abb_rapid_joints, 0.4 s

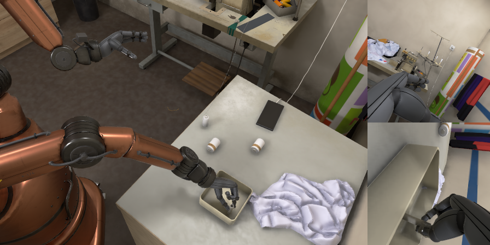R joints -18 83 -31 57 91 -27 -117, 724 -181 731, 20 -71 -67, 97 25 2, 2, tips 14 28 105, 14 48 106, 6 37 55, -8 35 49. L joints -3 8 1 145 22 -68 54, 489 213 1064, 93 -35 -11, -36 -93 -6, 81, tips 13 10 103, 18 -89 104, 3 -89 105, -11 -90 102. Torso joints 13. Camera 525 -497 1599, 9 60 -79, 99 -13 1
T_ROB_R: MoveAbsJ [-18.1,82.7,-30.8,56.7,91.2,-27.1,-117.5], vmax, fine, tool0;
T_ROB_R: g_MoveTo 2.0;
T_ROB_R: Set_thumb [13.6,28.1,104.9];
T_ROB_R: Set_index [13.8,47.9,106.0];
T_ROB_R: Set_middle [5.8,37.5,54.9];
T_ROB_R: Set_ring [-8.4,35.0,49.2];
T_ROB_L: MoveAbsJ [-3.1,8.0,0.5,145.3,21.7,-67.7,54.3], vmax, fine, tool0;
T_ROB_L: g_MoveTo 80.6;
T_ROB_L: Set_thumb [12.6,10.3,103.3];
T_ROB_L: Set_index [17.8,-89.0,104.3];
T_ROB_L: Set_middle [3.3,-89.5,105.3];
T_ROB_L: Set_ring [-10.6,-90.1,102.1];
Set_torso [12.7];

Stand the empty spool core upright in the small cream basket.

T_ROB_R: MoveAbsJ [-18.1,82.7,-30.8,56.7,91.2,-27.0,-117.4], vmax, fine, tool0;
T_ROB_R: g_MoveTo 8.9;
T_ROB_R: Set_thumb [13.3,22.3,104.8];
T_ROB_R: Set_index [12.2,53.8,106.0];
T_ROB_R: Set_ring [-8.4,35.0,49.3];
